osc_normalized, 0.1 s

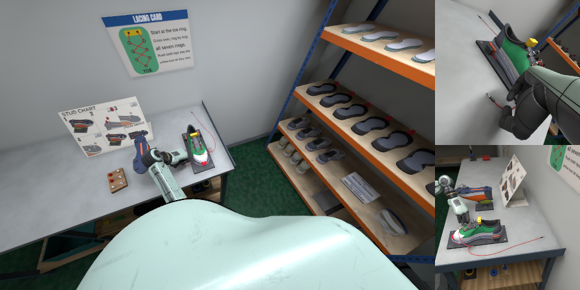R 586 -48 31, 0 1 -100, 34 -94 -1, 3, tips 22 40 129, 24 73 130, 8 52 89, -13 48 80. Base. Camera 94 -35 822, 51 -28 -81, -48 -88 0

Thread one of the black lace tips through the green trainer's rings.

[0.013, 0.000, 0.009, -0.002, -0.005, 0.148, 0.94, 0.000, 0.000, 0.000, 0.000, 0.000, 0.000, 0.000, 0.000, 0.000, 0.000, 0.000, 0.000, 0.000, 0.000, 0.000]
